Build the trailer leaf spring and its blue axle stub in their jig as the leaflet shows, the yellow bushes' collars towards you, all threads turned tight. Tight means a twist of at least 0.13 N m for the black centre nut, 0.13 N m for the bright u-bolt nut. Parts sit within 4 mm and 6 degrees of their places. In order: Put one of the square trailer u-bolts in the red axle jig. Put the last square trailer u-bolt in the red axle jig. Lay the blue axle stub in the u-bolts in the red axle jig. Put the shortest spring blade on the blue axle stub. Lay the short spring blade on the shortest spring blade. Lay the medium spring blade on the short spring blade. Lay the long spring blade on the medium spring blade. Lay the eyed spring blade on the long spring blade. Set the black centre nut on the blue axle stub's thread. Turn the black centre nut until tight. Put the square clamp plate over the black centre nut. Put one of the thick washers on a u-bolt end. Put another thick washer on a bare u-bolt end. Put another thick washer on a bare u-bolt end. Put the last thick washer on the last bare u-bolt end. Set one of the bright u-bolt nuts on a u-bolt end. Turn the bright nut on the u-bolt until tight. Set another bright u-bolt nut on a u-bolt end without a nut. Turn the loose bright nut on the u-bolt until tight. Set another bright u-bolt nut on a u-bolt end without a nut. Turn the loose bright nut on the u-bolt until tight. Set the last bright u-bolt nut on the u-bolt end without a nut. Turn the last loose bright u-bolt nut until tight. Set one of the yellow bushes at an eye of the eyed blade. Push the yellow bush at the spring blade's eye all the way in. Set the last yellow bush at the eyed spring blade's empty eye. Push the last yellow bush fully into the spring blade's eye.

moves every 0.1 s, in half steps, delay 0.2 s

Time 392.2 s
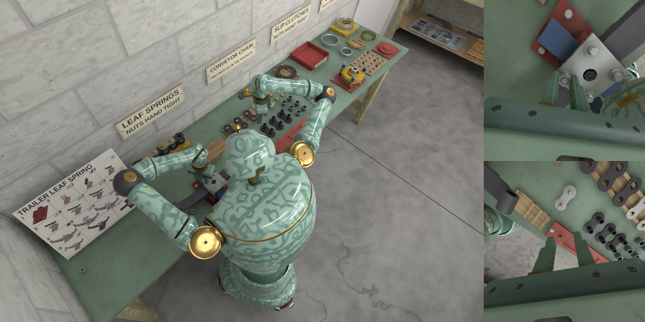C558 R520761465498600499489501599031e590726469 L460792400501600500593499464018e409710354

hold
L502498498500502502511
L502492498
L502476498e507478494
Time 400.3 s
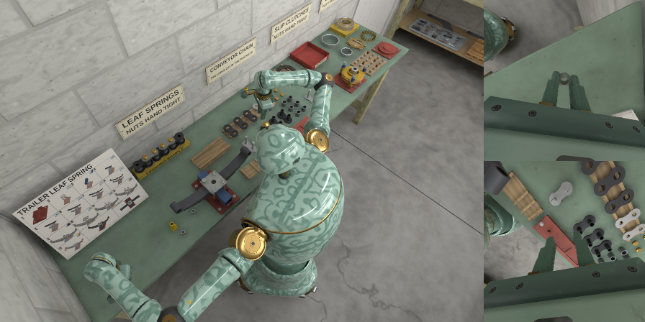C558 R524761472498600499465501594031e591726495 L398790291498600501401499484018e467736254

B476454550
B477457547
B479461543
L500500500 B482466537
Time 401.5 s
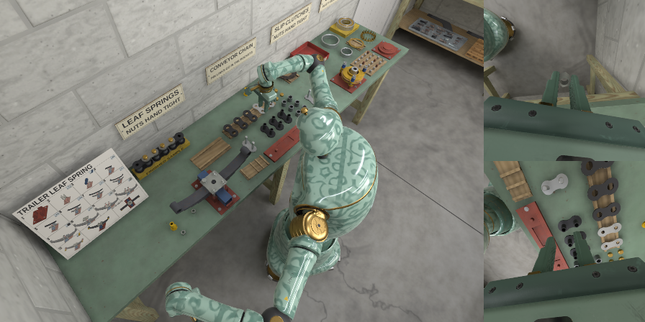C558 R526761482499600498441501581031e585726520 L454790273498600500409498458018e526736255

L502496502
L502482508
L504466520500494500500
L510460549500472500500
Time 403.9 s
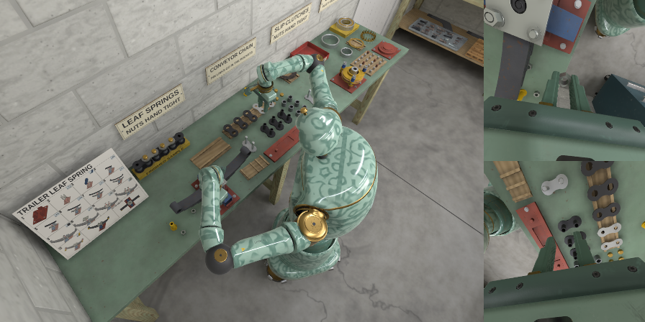C558 R526761482499600498441501581031e585726520 L476783377500600500586500449018e483730307

L519500592500444502500
L514502567500464502500
L509504541502484500500
L502502518
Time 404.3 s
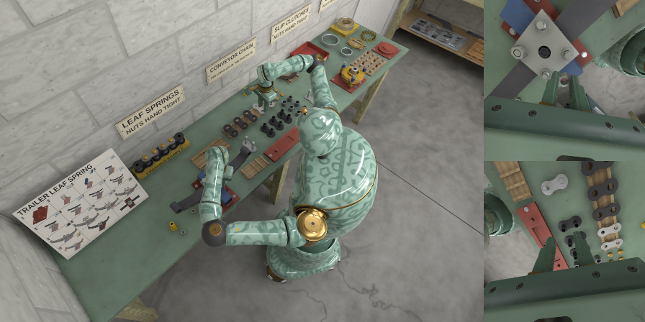C558 R526761482499600498441501581031e585726520 L480783398500600500599500488018e480733325

hold
L502500500500500502500
L502500500
hold
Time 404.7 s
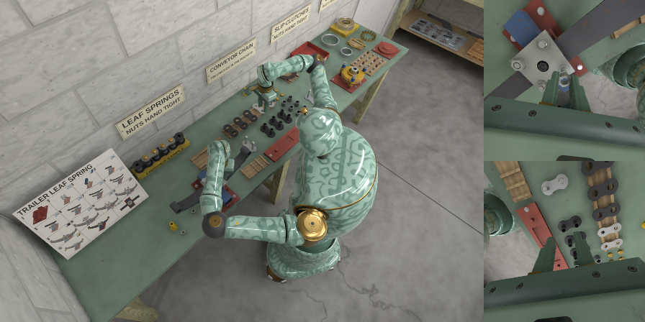C558 R526761482499600498441501581031e585726520 L481784402501600501600499492018e480733327

hold
L502502500
L502504500
L500508498
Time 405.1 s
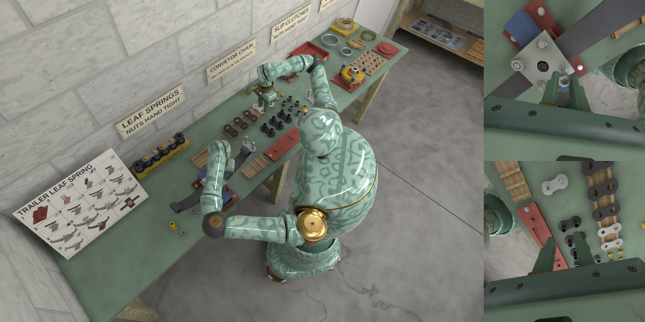C558 R526761482499600498441501581031e585726520 L481784402500600501600500492018e480734327

L500508498
L500510500
L500510500
L500510500
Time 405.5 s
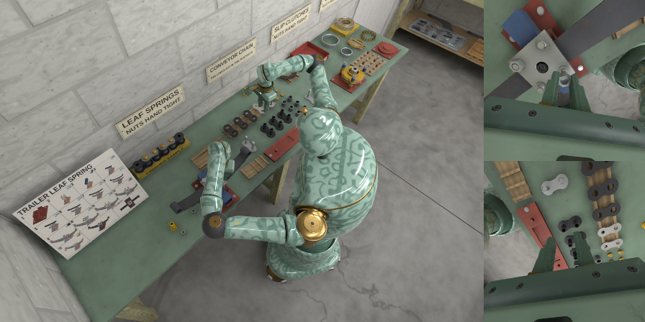C558 R526761482499600498441501581031e585726520 L481786402500600501600500492018e480735327

L502508498
L502508500
L502510500
L500510500
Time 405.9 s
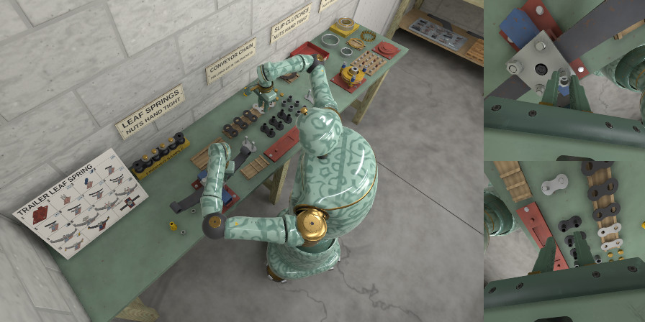C558 R526761482499600498441501581031e585726520 L481788401500600501600500492018e480736327

L500510500
L502510500
L500498500
hold
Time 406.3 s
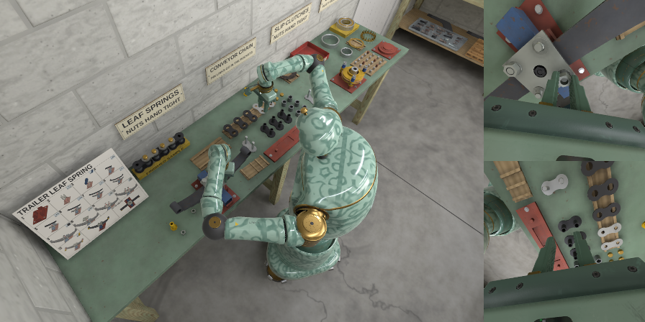C558 R526761482499600498441501581031e585726520 L481790401500600501600500492018e480737327

hold
hold
hold
hold
hold
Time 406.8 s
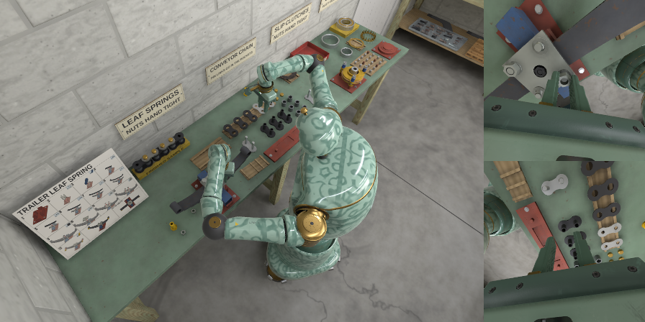C558 R526761482499600498441501581031e585726520 L481790401500600501600500492018e480737327

L502500500
L502502500
L502506500
L502508502500498500500
hold
L500500500500500500500
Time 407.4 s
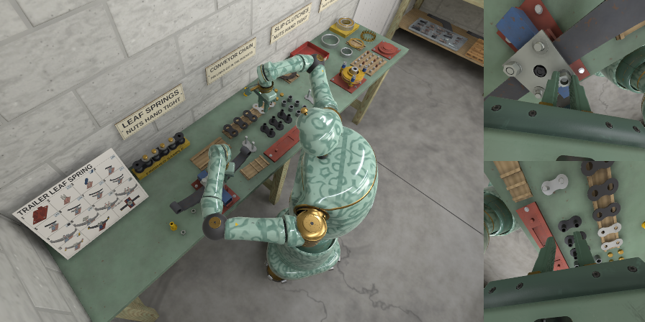C558 R526761482499600498441501581031e585726520 L481790401500600501600500493018e480737327

hold
hold
hold
hold
hold
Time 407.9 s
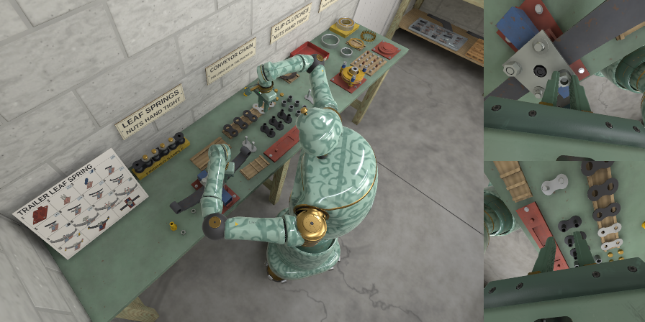C558 R526761482499600498441501581031e585726520 L481790401500600501600500493018e480737327

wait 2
L500502502
L498502502
hold
L500502498
hold
L502502498
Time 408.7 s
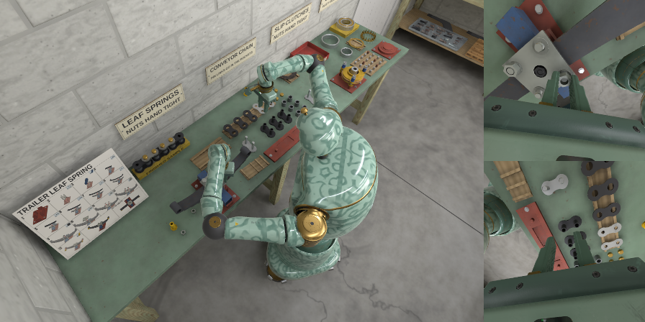C558 R526761482499600498441501581031e585726520 L481790402501600501600499493018e480737327

L504502497
L504502499
L504502501
L505502503
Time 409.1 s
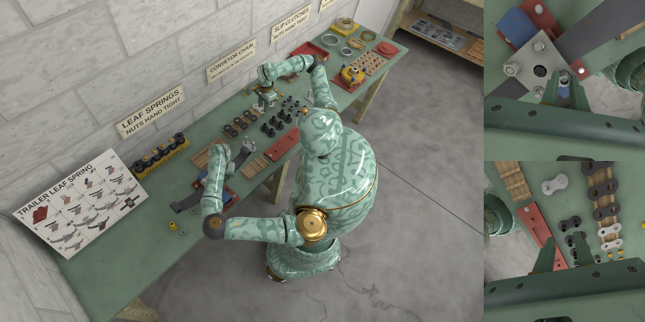C558 R526761482499600498441501581031e585726520 L481790401500600501600500493018e480737327

L503502504
L501502504
L499502504
L498502502502500500500
hold
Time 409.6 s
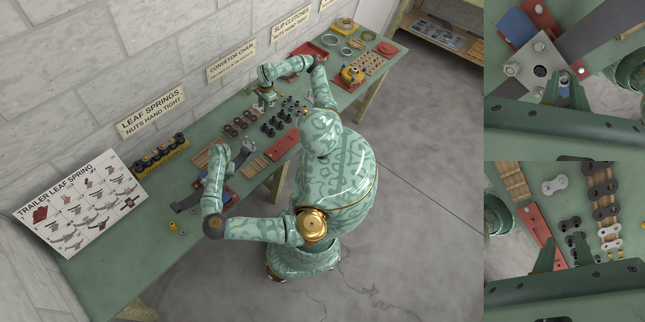C558 R526761482499600498441501581031e585726520 L481790402500600501600500493018e480737328

L502502500
L502504500
L502506500
L502508502
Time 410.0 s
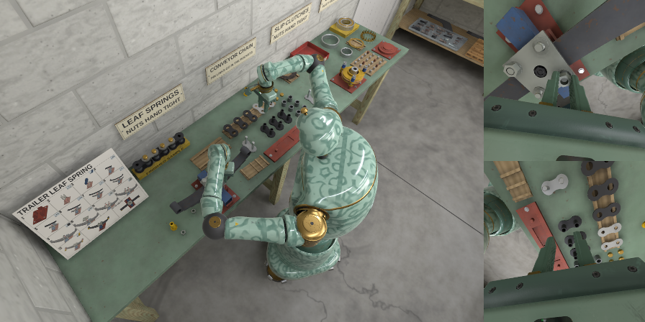C558 R526761482499600498441501581031e585726520 L481790402501600501600500493018e480737327

hold
L500500500
hold
hold
hold
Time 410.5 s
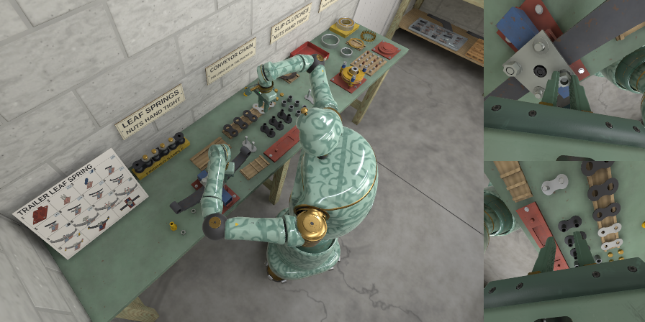C558 R526761482499600498441501581031e585726520 L481790402501600501600500493018e480737327

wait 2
L502500500
L502500502
L502502502
L500502500
L500502498
L501502496
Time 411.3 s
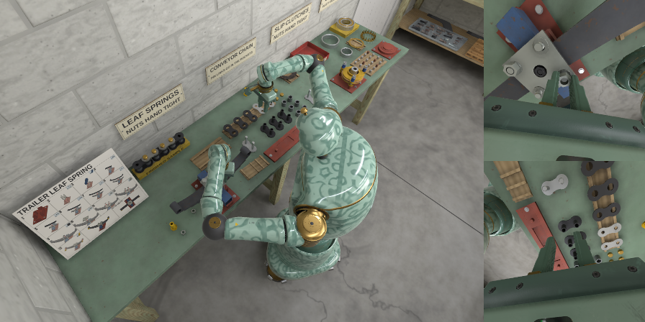C558 R526761482499600498441501581031e585726520 L481790401500600501600500493018e480737327

L504502497
L506502499
L506502501
L507502503
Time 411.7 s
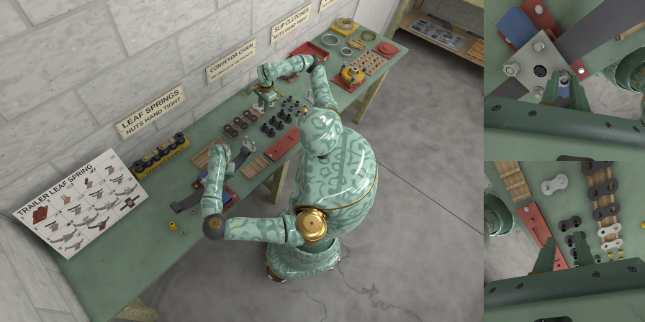C558 R526761482499600498441501581031e585726520 L481790401500600502600500493018e480737327

L505502505
L503502505
L502498500500500500500
hold
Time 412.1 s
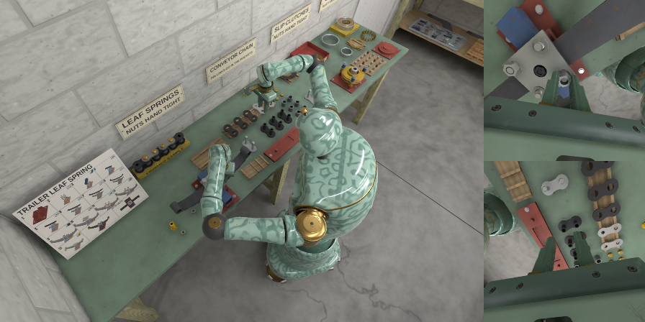C558 R526761481499600498441501581031e584726520 L481790402500600501600500493018e480737327

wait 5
L502500502
L502500500
L504500497
hold
L505500497
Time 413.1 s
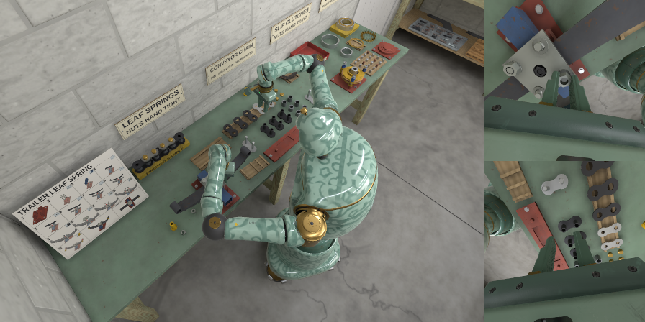C558 R526761482499600498441501581031e585726520 L481790401500600501600500493018e480737327

L508500500
L507500503
L505500505
L502498500500500500500
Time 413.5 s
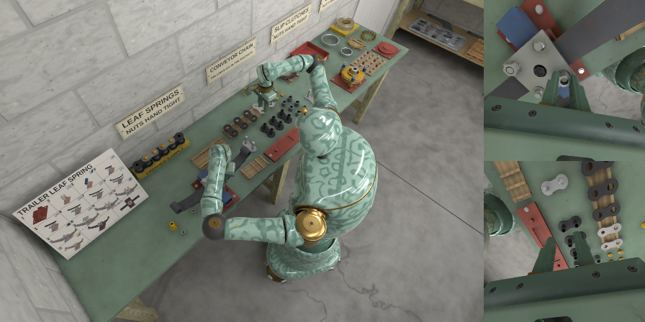C558 R526761482499600498441501581031e585726520 L481790401500600501600500493018e480737327

hold
hold
hold
hold
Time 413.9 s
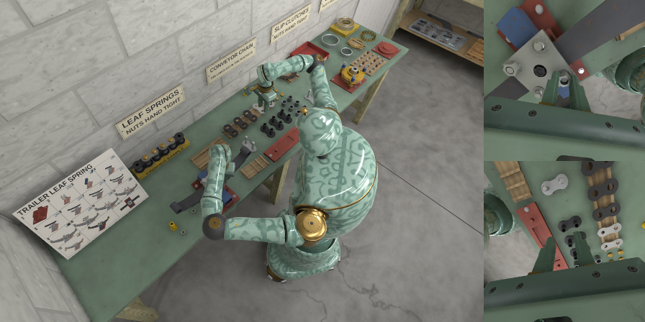C558 R526761482499600498441501581031e585726520 L481790401500600501600500493018e480737327

hold
L502498500500548500500
L504498499500598500500
L504498499500620500500
L504498499498620500500
L504498499498622500500
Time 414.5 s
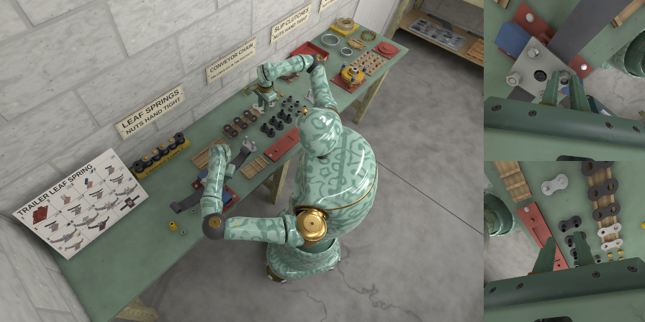C558 R526761482499600498441501581031e585726520 L481790401500600502587501451018e480734327

L504498499500622500500
L504498499500622500500
L504498499500622500500
L504498499500622500500
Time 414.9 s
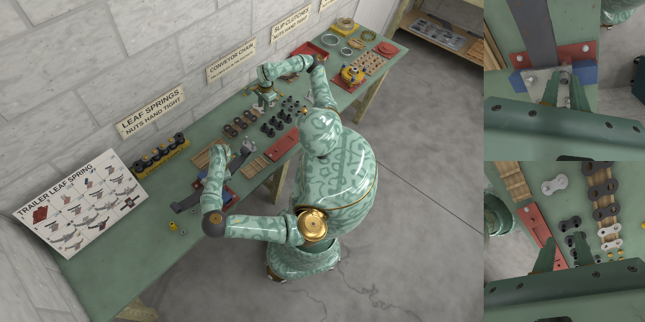C558 R526761482499600498441501581031e585726520 L481790401500600501518501402018e481729327

L504498499500622502500
L502498500500622502500
L502498500500622500500
L502498500500622500500
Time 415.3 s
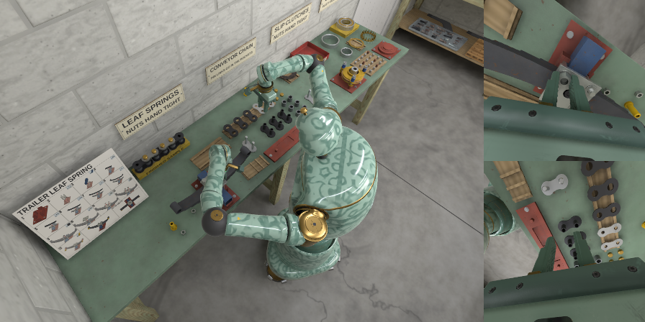C558 R526761482499600498441501581031e585726520 L481790401500600501436501423018e481724328

L502498500500622500500
L502498500500622500500
L502498500500622500500
L502498500500622500500
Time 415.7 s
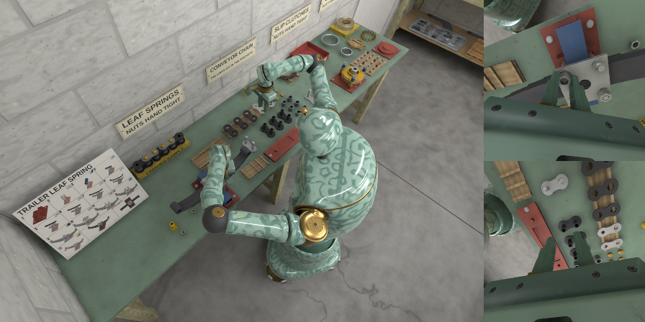C558 R526761482499600498441501581031e585726520 L481790401500600501400500500018e482721328

L502498500500622500500
L502498500500620500500
L502498500500622500500
L502498500500622500500
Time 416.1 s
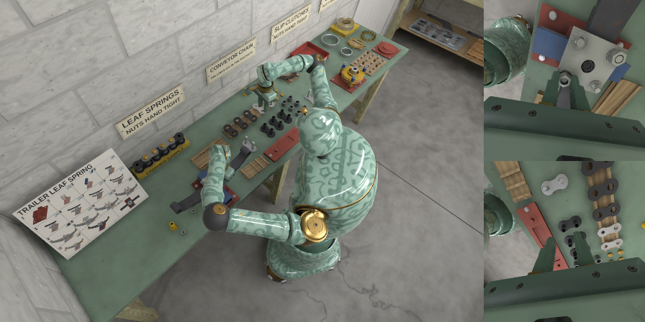C558 R526761482499600498441501581031e585726520 L481790401500600501436499577018e483718329

L502498500500622500500
L502498500500622500500
L502498500500614500500
L502498500500572500500
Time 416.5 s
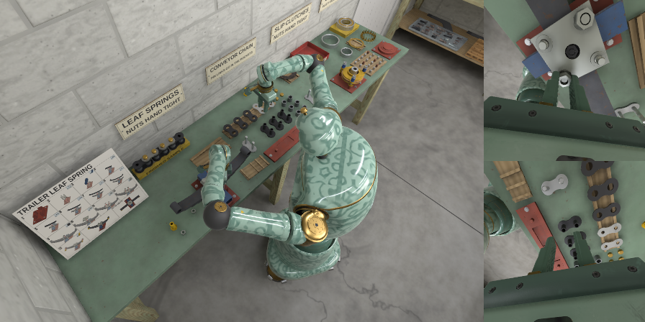C558 R526761482499600498441501581031e585726520 L481790401500600501518499598018e483716330

L502498500500520500511
L504498499500456500500
L504498499500408500500
L502498500500384500500
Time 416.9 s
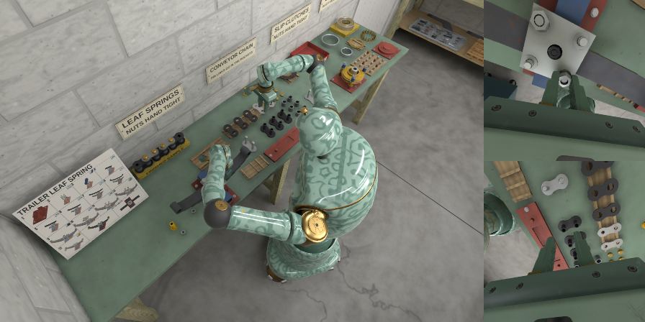C558 R526761482499600498441501581031e585726520 L481790401500600501553500585029e483716330

L500498500502380500500
L500500498502378500500
L502500498500378500500
L502500500500378500500
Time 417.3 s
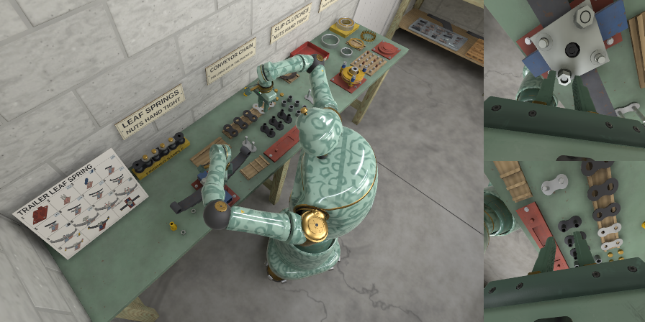C558 R526761482499600498441501581031e585726520 L481790401500600501475499597029e483718329

L502498502500380500500
L500500500500380500500
L500500500500378500500
L500500500500378500500
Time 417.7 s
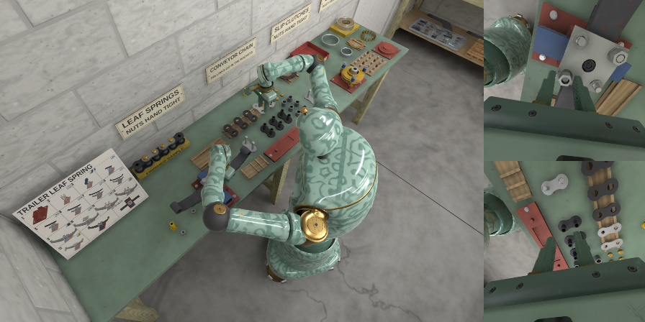C558 R526761482499600498441501581031e585726520 L481790401500600501410500543029e482720329

L502498500500380500500
L502498500500380500500
L502498498500378500500
L500500498500378502500
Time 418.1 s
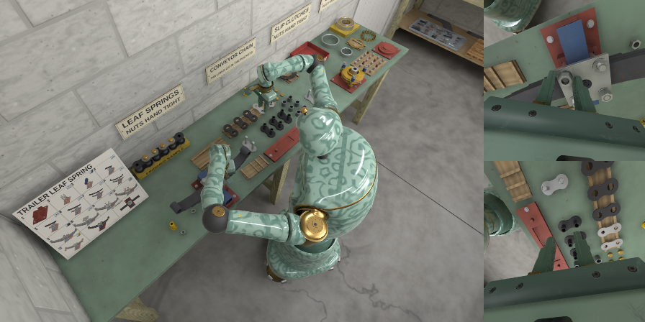C558 R526761482499600498441501581031e585726520 L481790401500600501409500458029e481723328

L500500498500378500500
L500500500500380500500
L502500500500380500500
L502498500500380500500
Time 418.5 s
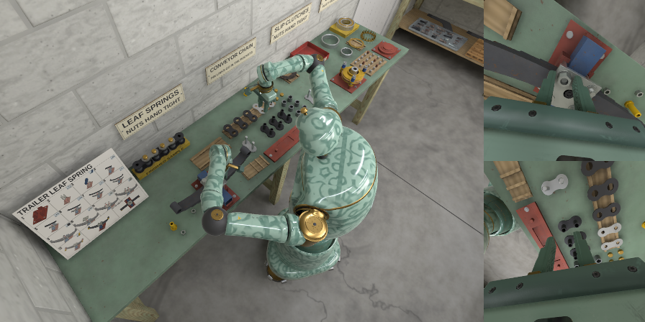C558 R526761482499600498441501581031e585726520 L481790401500600501474501403029e481727327

L502500500500378500500
L500500500500378500500
L500500500500380500500
L502498500500380500500
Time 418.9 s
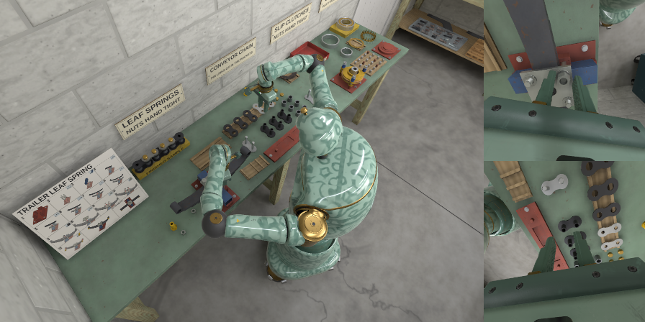C558 R526761482499600498441501581031e585726520 L481790401500600501557501418029e480732327

L502498500500386500500
L502500500500426500500
L500500500
L502500500500496500500
